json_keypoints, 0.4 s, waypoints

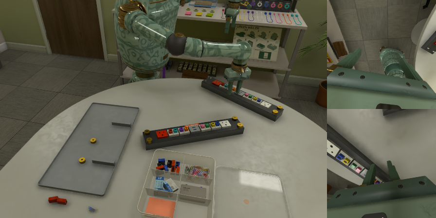R 628 -155 93, 0 -1 -100, -72 -70 0, 32. L 435 294 233, 0 0 -100, 0 -100 0, 110. Base. Camera 849 -1216 763, -40 69 -61, 86 51 1
{"right": {"points": [628.4, -154.3, 213.5, 647.2, -136.7, 93.3, 609.6, -173.3, 93.6]}, "left": {"points": [435.7, 293.9, 353.4, 435.2, 228.6, 233.6, 435.1, 358.6, 233.2]}, "base": [0.0, 0.0, 0.000]}

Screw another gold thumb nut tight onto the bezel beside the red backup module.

{"right": {"points": [628.0, -154.8, 213.5, 646.9, -137.1, 93.5, 609.3, -173.7, 93.6]}, "left": {"points": [435.1, 293.4, 353.6, 434.8, 228.2, 233.7, 434.6, 358.2, 233.5]}, "base": [-61.7, -59.6, 0.033]}
